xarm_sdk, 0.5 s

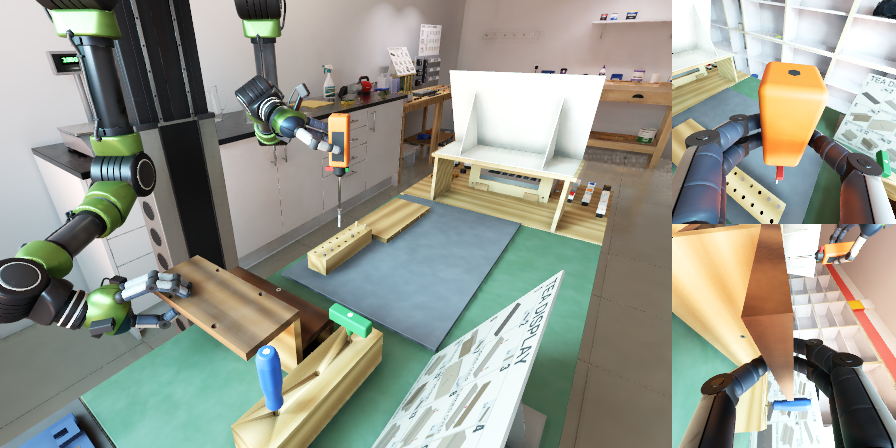R 420 -319 142, 56 83 1, 0 0 100, 8, tips 0 -13 144, 12 12 146, -12 12 146. L 470 61 332, 81 42 -41, 46 -89 1, 35, tips 0 26 145, 12 -25 145, -12 -25 145. Base. Camera 932 -538 534, -55 70 -46, 79 61 -1
right.set_servo_cartesian([420.5, -319.4, 142.5, 89.7, 0.0, 145.8])
right.set_gripper_position(53)
right.move_thumb(0.0, -12.7, 144.0)
right.move_index(11.5, 12.3, 146.1)
right.move_middle(-11.5, 12.2, 146.0)
left.set_servo_cartesian([470.4, 61.0, 331.8, 178.8, -65.9, 28.8])
left.set_gripper_position(235)
left.move_thumb(0.0, 26.5, 144.8)
left.move_index(11.5, -25.4, 144.8)
left.move_middle(-11.5, -25.4, 145.0)
base.move(0.0, 0.0, 0.0)

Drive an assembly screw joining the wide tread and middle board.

right.set_servo_cartesian([420.1, -320.5, 142.1, 89.8, 0.0, 145.8])
right.set_gripper_position(0)
right.move_thumb(0.0, 23.4, 119.0)
right.move_index(11.5, -22.4, 124.4)
right.move_middle(-11.5, -22.4, 124.3)
left.set_servo_cartesian([495.9, -68.2, 365.8, 178.7, -66.1, 24.1])
left.set_gripper_position(133)
left.move_thumb(0.0, -15.4, 122.4)
left.move_index(11.5, 8.2, 130.2)
left.move_middle(-11.5, 9.7, 128.9)
